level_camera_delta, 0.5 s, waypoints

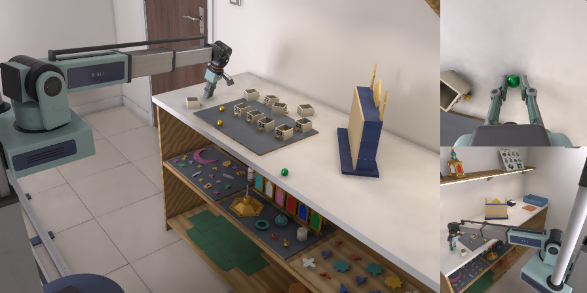R -50 780 1887, -25 95 18, 58 0 81, 24. Base. Camera 801, 0 49 87, 100 -1 0

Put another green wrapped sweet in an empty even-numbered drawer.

R500467500497500495495 B500500500
